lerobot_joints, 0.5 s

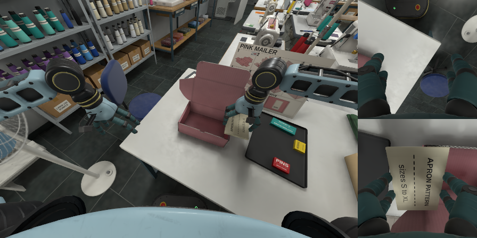R joints 115 57 -115 116 101 -82 -19, 427 -225 926, -1 -2 -100, 28 96 -2, 83, tips 19 -49 131, 19 50 131, -19 50 131, -19 -50 131. L joints 98 79 -89 131 102 -87 -38, 360 243 951, 0 -17 -98, 0 98 -17, 112, tips 19 66 131, 19 -66 131, -19 -66 131, -19 66 131. Torso joints 639. Base. Head 3 53. Camera 127 4 1331, 60 3 -80, 6 -100 0
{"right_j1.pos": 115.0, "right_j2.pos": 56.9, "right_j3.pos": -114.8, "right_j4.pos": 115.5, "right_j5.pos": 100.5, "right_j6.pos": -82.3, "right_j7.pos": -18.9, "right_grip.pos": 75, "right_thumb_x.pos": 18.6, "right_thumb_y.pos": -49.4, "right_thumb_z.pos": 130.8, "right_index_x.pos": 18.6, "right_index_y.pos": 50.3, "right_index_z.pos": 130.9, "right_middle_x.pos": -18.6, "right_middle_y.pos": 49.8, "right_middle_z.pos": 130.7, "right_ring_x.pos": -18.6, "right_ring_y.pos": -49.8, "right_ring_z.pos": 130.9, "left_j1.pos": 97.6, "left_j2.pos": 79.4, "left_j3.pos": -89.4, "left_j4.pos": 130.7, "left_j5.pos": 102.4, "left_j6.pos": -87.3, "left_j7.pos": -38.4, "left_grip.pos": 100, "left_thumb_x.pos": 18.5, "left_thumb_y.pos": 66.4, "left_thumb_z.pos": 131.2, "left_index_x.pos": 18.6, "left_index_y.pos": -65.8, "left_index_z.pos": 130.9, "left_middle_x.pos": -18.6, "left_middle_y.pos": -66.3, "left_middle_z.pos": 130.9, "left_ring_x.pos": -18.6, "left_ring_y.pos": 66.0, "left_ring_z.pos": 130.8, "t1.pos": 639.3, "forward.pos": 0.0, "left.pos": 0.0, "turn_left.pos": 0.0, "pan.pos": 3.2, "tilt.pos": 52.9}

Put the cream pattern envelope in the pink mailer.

{"right_j1.pos": 104.6, "right_j2.pos": 30.7, "right_j3.pos": -113.4, "right_j4.pos": 95.9, "right_j5.pos": 101.3, "right_j6.pos": -73.1, "right_j7.pos": -9.5, "right_grip.pos": 61, "right_thumb_x.pos": 18.6, "right_thumb_y.pos": -24.8, "right_thumb_z.pos": 129.7, "right_index_x.pos": 18.6, "right_index_y.pos": 12.9, "right_index_z.pos": 127.6, "right_middle_x.pos": -18.6, "right_middle_y.pos": 10.4, "right_middle_z.pos": 126.5, "right_ring_x.pos": -18.6, "right_ring_y.pos": -11.1, "right_ring_z.pos": 126.6, "left_j1.pos": 97.7, "left_j2.pos": 79.4, "left_j3.pos": -89.3, "left_j4.pos": 130.8, "left_j5.pos": 102.6, "left_j6.pos": -87.4, "left_j7.pos": -38.3, "left_grip.pos": 100, "left_thumb_x.pos": 18.5, "left_thumb_y.pos": 66.3, "left_thumb_z.pos": 131.2, "left_index_x.pos": 18.6, "left_index_y.pos": -65.9, "left_index_z.pos": 130.9, "left_middle_x.pos": -18.6, "left_middle_y.pos": -65.9, "left_middle_z.pos": 130.7, "left_ring_x.pos": -18.6, "left_ring_y.pos": 65.9, "left_ring_z.pos": 130.9, "t1.pos": 638.7, "forward.pos": 0.1, "left.pos": -0.2, "turn_left.pos": 0.0, "pan.pos": 3.2, "tilt.pos": 52.8}
